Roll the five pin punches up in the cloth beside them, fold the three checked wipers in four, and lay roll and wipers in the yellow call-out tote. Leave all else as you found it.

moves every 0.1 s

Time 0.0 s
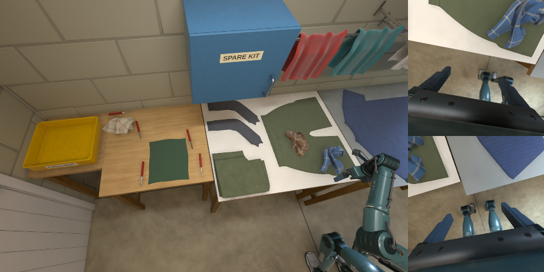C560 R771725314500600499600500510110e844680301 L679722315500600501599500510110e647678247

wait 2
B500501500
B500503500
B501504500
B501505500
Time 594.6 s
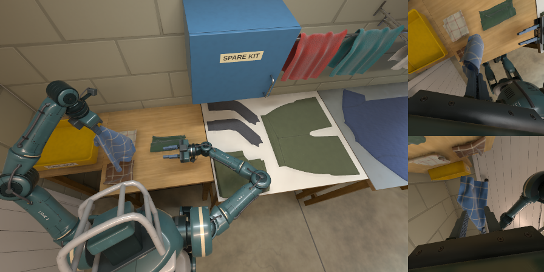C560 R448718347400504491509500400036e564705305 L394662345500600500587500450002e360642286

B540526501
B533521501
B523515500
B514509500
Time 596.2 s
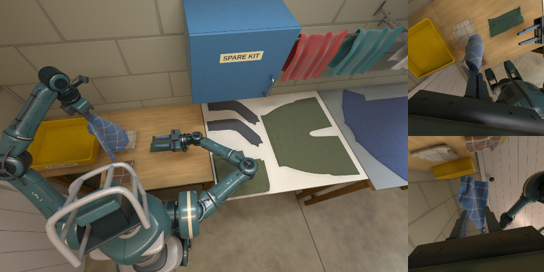C560 R438718360400504491509500400036e552705320 L384662357500600500587500450002e348642301

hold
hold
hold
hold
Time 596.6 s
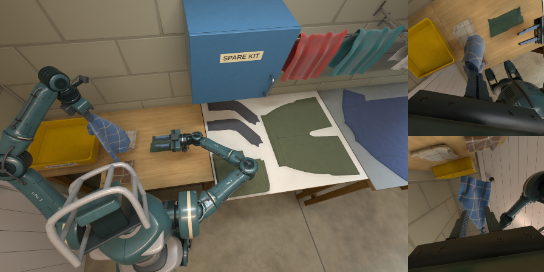C560 R438718360400504491509500400036e552705320 L384662357500600500587500450002e348642301

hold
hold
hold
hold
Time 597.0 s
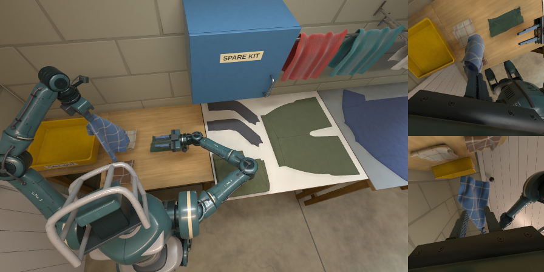C560 R438718360400504491509500400036e552705320 L384662357500600500587500450002e348642301

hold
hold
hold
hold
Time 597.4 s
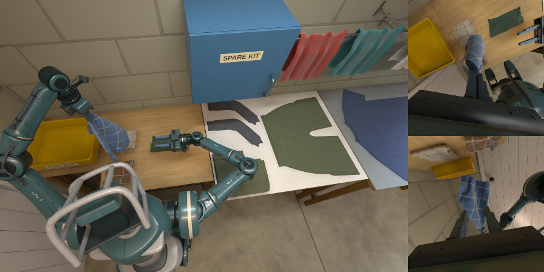C560 R438718360400504491509500400036e552705320 L384662357500600500587500450002e348642301

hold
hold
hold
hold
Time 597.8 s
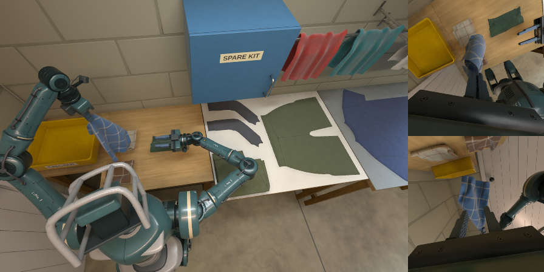C560 R438718360400504491509500400036e552705320 L384662357500600500587500450002e348642301

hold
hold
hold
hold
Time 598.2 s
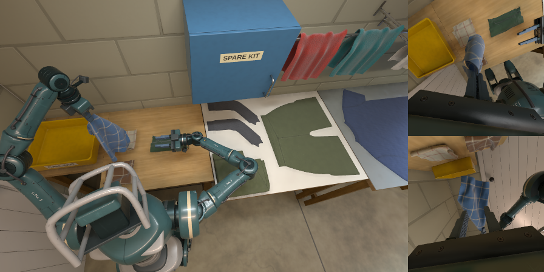C560 R438718360400504491509500400036e552705320 L384662357500600500587500450002e348642301

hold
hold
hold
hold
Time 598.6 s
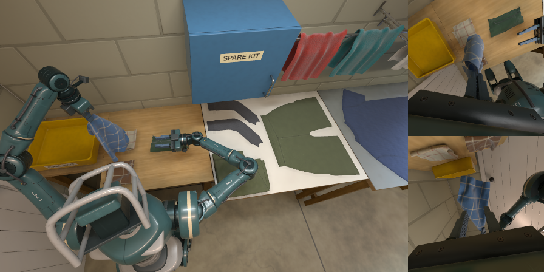C560 R438718360400504491509500400036e552705320 L384662357500600500587500450002e348642301

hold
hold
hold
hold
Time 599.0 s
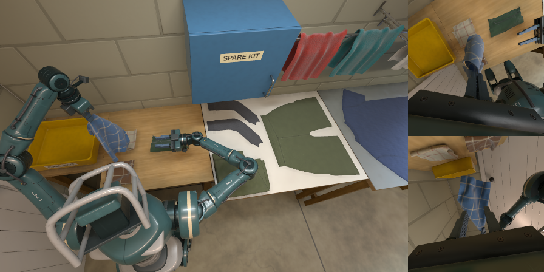C560 R438718360400504491509500400036e552705320 L384662357500600500587500450002e348642301

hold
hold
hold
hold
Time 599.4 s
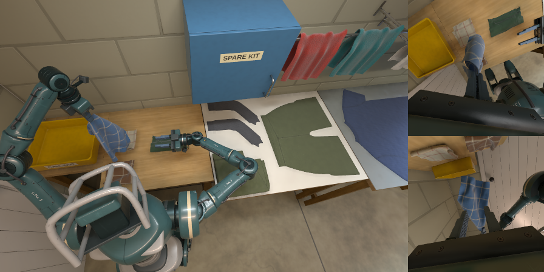C560 R438718360400504491509500400036e552705320 L384662357500600500587500450002e348642301

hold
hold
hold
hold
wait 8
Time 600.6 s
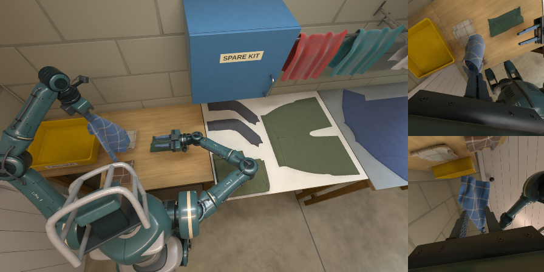C560 R438718360400504491509500400036e552705320 L384662357500600500587500450002e348642301

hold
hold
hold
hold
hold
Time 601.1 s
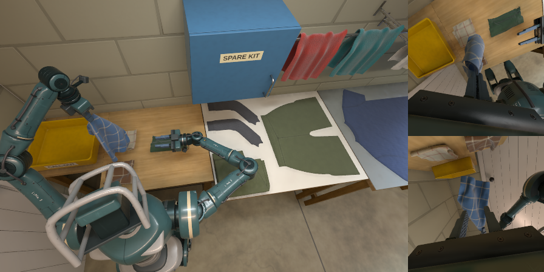C560 R438718360400504491509500400036e552705320 L384662357500600500587500450002e348642301

R497503500500499501500 L500500500500501500500
R493507500 L500499500500503500500
R492509500499498502500 L500499500500505500500
R492508500 L500499500500506500500
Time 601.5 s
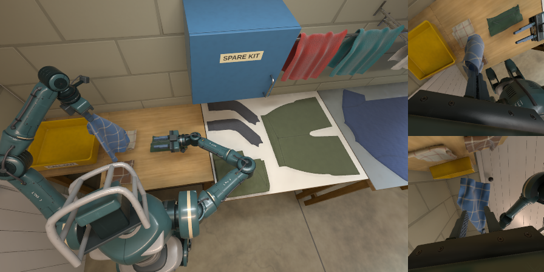C560 R436721360401502489511500401036e551707322 L384661357500600500585500447002e348642301

R492508500500498502500 L500499500500508500500
R493508500500498502500 L500498500500510500500
R492509500499498502500 L500498500500511500500
R492508500500499502500 L500498500500512500500
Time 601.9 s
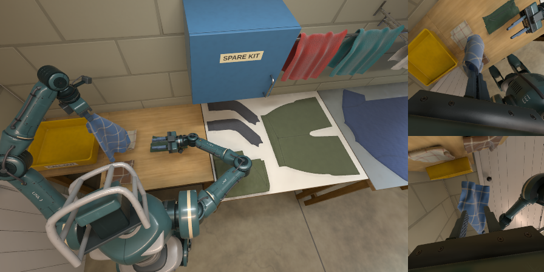C560 R432725360401499486514500401036e548710325 L384661357500600500575500434002e349641301

R492508500500499502500 L500498500500513500500
R493508500500499502500 L500498500500514500500
R493509500499498502500 L500498500500514500500
R492508500499498502503 L500498500499514500500
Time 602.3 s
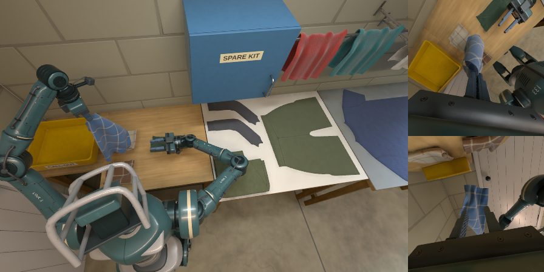C560 R429728360401495484516500401036e544714328 L384660357500600500560500420002e350641300

R492508500500498502500 L500498500499514500500
R492508500500499502500 L501497500500514499500
R492508500500499502500 L500497500500513500500
R492508500499498502500 L500498500500512500500
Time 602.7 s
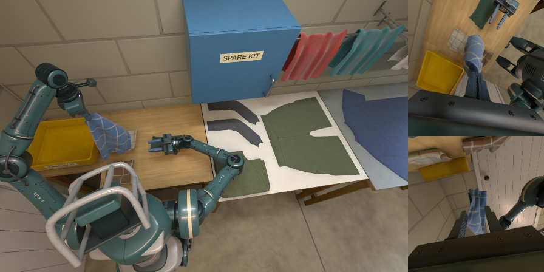C560 R425732360402492481519500402039e541718330 L384659357500600500542500409002e352639299

R493508500 L500498500500511500500
R493508500500499501500 L499499500500511500500
R492509500500498502500 L500499499500509500500
R492509500500498502500e490505506 L501499500500507500500
